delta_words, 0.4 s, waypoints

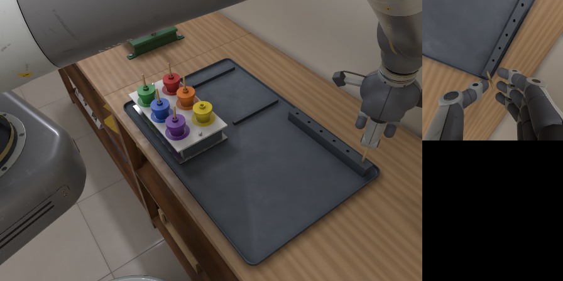R 314 554 527, 10 98 17, 49 -20 85, 15, tips 0 -20 176, 30 18 178, 0 18 178, -30 18 178. Camera 690, -4 73 68, 100 6 0

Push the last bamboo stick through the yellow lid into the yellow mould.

R down 2 near 1 tipaway 0 close 9t500505500i500494500m500495500r500495500
